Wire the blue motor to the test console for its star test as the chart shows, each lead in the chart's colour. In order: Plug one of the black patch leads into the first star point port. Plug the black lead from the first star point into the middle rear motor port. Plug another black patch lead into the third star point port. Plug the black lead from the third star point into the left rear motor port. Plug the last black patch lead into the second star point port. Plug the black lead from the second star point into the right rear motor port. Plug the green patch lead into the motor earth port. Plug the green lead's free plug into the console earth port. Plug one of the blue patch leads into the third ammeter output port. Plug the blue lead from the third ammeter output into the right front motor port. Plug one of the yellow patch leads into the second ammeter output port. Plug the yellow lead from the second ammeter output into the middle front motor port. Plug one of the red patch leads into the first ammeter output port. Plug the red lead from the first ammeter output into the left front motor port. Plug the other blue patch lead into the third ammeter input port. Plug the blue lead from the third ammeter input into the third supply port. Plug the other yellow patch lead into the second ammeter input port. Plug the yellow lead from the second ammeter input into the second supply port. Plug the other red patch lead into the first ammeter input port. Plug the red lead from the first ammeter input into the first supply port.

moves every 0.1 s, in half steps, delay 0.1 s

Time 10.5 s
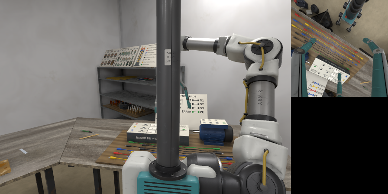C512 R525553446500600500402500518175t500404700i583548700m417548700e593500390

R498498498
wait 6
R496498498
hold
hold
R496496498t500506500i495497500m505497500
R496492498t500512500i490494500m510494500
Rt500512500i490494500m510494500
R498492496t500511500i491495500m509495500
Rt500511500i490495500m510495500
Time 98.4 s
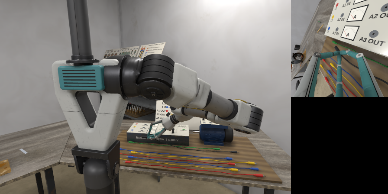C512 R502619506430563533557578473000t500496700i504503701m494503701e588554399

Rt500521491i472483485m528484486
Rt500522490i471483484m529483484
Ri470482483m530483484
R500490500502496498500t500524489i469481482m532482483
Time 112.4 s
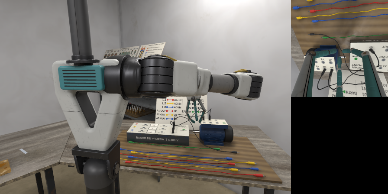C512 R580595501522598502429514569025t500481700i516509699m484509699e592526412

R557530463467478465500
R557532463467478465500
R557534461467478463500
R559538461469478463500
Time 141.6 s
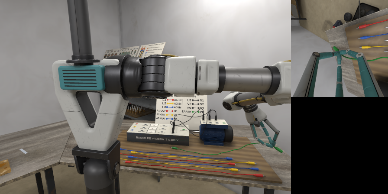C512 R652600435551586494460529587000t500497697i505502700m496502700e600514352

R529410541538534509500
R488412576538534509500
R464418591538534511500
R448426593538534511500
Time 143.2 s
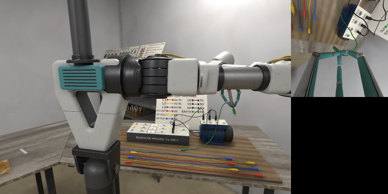C512 R619566490539585535535451580000t500497697i505501700m496502700e602514374

R467530615538532511500
R496560598532528509500
R516578576526522507500
R523580550518514506500
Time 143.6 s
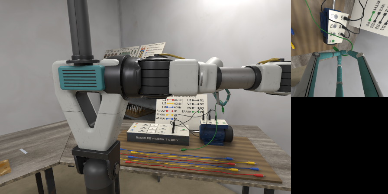C512 R617573507541580543550440563000t500497697i505502700m496502700e601517385

R521568530
R510542514
hold
hold
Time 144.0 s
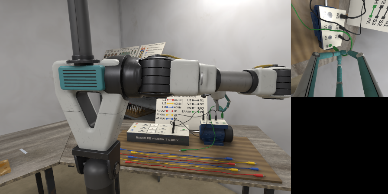C512 R620582511541579546553439559000t500497697i505501700m496502700e600520387

R496500498
hold
hold
hold
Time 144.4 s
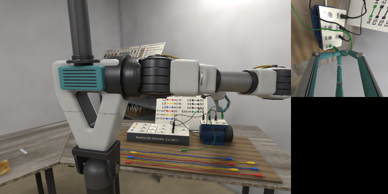C512 R620582511541579546553438559000t500497697i505501700m496502700e600520387

hold
hold
R500502492
R502508486
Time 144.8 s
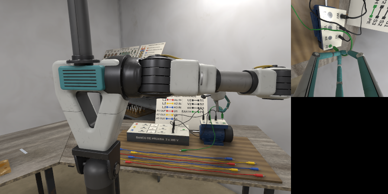C512 R620582511541579546553438559000t500497697i505501700m496502700e600520387

R504512486
R504512490
R504510496
R506512500
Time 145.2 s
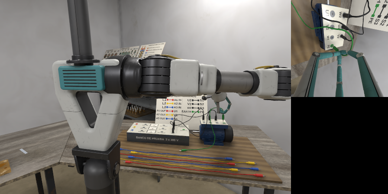C512 R621585510541579546553438559000t500497697i505501700m496502700e601521385

R508512502
R508512502
R504512498
R498512496
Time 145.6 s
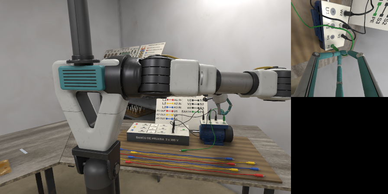C512 R622587510541579546553438559000t500497697i505502700m496502700e600522386

R496510494
hold
hold
R498502498498502500500
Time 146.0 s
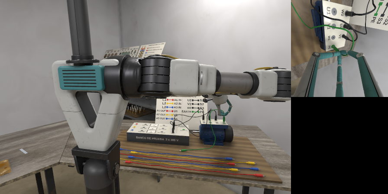C512 R622588510541579546552438558000t500498697i505502700m496503700e600522385

Ri461478475
hold
hold
hold
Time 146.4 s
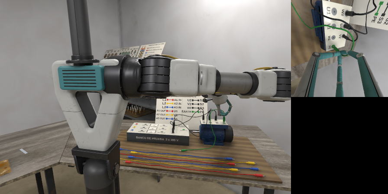C512 R622588510542579545553438558000t500498696i505502700m496503700e600522386

R498510494t500531484i453473467m546473468
R498520490t500533482i451472464m548471465
R496528488i450472464
R496532490
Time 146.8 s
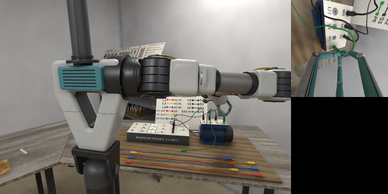C512 R622589509542579546553438558000t500500695i504503700m497504700e600522385

R496532492i451471464
R496534494
hold
hold
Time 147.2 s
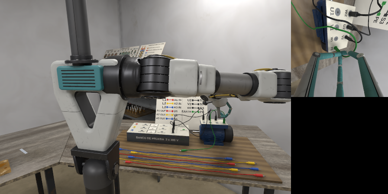C512 R622591509542578546553437558000t500501695i504504700m497505700e600523385

hold
Rt500530484
hold
hold
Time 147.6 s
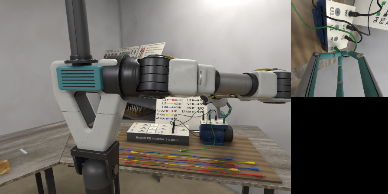C512 R622591509542578547552437557000t500501695i504505700m497505700e600523385

R500510496
R502500498
R502492500e500492504
R502488500i452470465e500490504
R500492500t500520490i463477476m536477476e500492504
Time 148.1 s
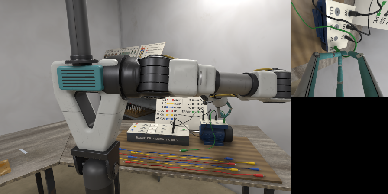C512 R622591509542579546553438558000t500500695i504503700m497504700e600523385

Rt500501500i488492492m512491492
R498498498t500488504i506503499m493502499
R496496496t500492504i505502500m495501500
R488482490t500489503i509505500m490505501
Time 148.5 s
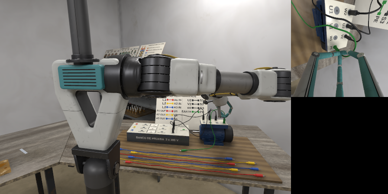C512 R623591509541579545553439559002t500492698i506504699m494504698e600522385

R478464480t500491501i512507501m491505501
R465440467500500502500i512507500
R455424455498502506500i505503500
R449422453492508518500i499500500
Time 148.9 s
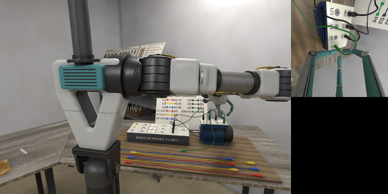C512 R620586506541579545553439559026t500482700i519511699m484509700e601520381

R447432455487514530500i497498500
R443456461483518538500
R441478467481520542500
R439502473481520542500
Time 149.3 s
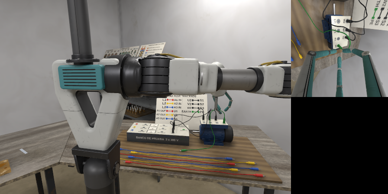C512 R611577499532587538566451558025t500482700i517509699m484509700e601516381

R443520477481520544500
R450532483481520544500
R454540487481520544500
R458542489481520544500e497498528
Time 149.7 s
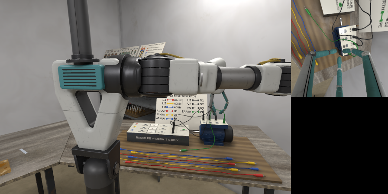C512 R602580494513596526581475553025t500482700i516509699m484509700e601516385

R458542491481520544500e495504532
R460542493481520542500e495504532
R462544493481520542500
R462546493483520542500
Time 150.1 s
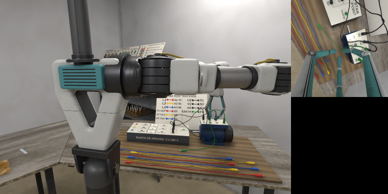C512 R593589492490598514590503544025t500482700i516509699m484509700e600517390

R462544491483522544500
R460544491483522544500
R458544491483522544500
R458546491483520542500
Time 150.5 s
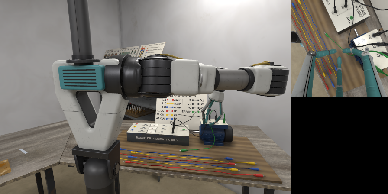C512 R587595491470595508591525534025t500482700i516509699m484509700e599520394

R458546489483520542500
R458550489483520542500
R460552489481520544500
R460558489481520544500
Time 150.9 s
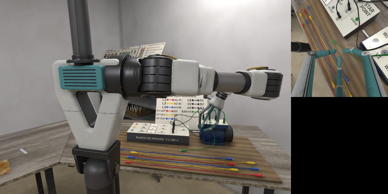C512 R580602489450586504585549520025t500482700i516509699m484509700e598524398

R462562491483520544500
R464570491483520542500
R466576491483520540500
R470580493487516532500e469556549
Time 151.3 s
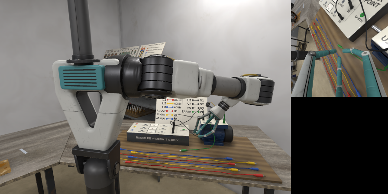C512 R573612488431572502572569506025t500482700i516509699m484509700e594532403

R470578495490512522500
R476568497
R480554494498502504500
R488532496
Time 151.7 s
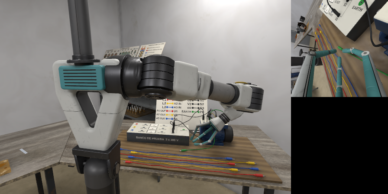C512 R568623488422563503563578497025t500482700i516509699m484509700e591539408

hold
R496504498
hold
hold
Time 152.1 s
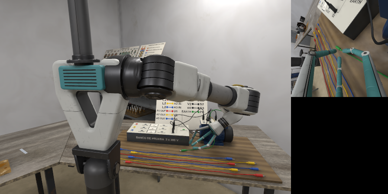C512 R568627488422563503563578498025t500482700i516509699m484509700e590540409

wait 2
R482504502500496500500t500504500i496498500m504498500
R470510507500492500500t500506498i493497498m508496497
R462518509500488500500t500502500i499500500m502499500
R468522509500488500500t500503499i497498499m504498499
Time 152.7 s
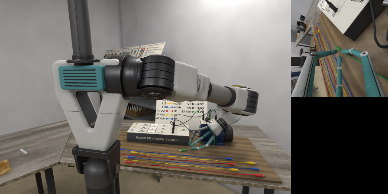C512 R565628488422563501563578499014t500486699i512507698m489506698e589541411

R478524504t500510497i489494496m511494496
R488524500t500502500i498499500m502499500
R494522498t500496502i504502502m495503502
R496520496
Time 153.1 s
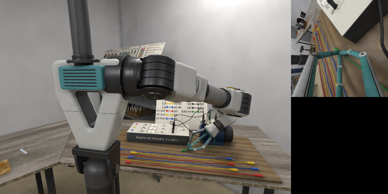C512 R562633489422562498562578502009t500489699i509505698m491505698e586544415

hold
Rt500499500
R496502498i501502501
Rt500503500i499501501m501501501
Rt500505500i497500501m503500501
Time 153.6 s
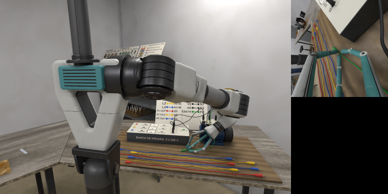C512 R563634489422562498562578502012t500487700i511504699m489504699e585545416

Rt500505500i496500501
Rt500505500i496500501m504500501
Rt500505500i495500501m505500501
Rt500505500i495500500m505500500
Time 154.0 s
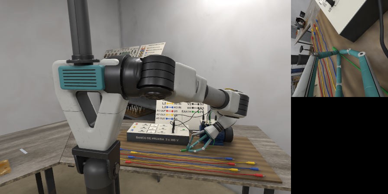C512 R562634489422562498562578502003t500492700i508502700m492502700e585545416

Rt500506500i494499500m506499500
Rt500507499i493498499m507499499
Rt500508499m508498499
Rt500505498i495499498m505499498
